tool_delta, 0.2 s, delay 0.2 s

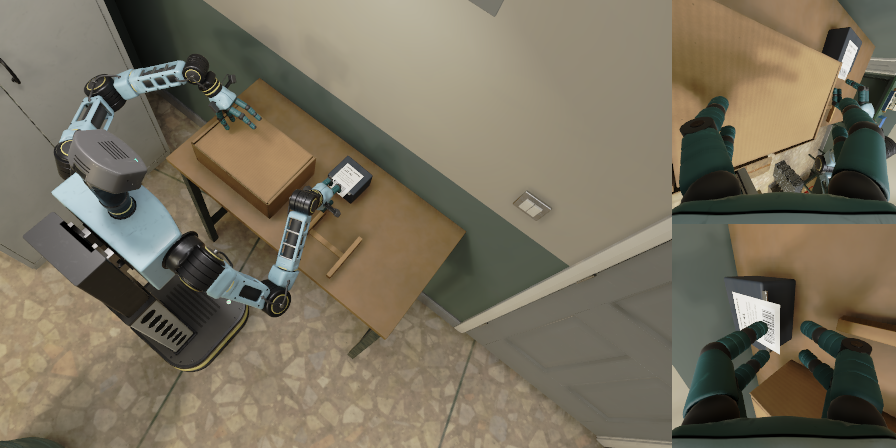R 120 1389 685, 42 75 52, -47 67 -58, 33, tips 18 -24 131, 19 25 131, -19 25 131, -19 -25 131. L -181 1286 881, 56 79 -25, 72 -61 -33, 112, tips 18 66 131, 19 -66 131, -19 -66 131, -19 66 131. Base. Camera 1486, 9 92 38, 99 -10 0

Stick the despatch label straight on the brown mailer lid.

R500499500500500500501t500500500i500500500m500500501r500500500 L537567553499499503500t500500500i500500500m500500500r500500500 B500500500
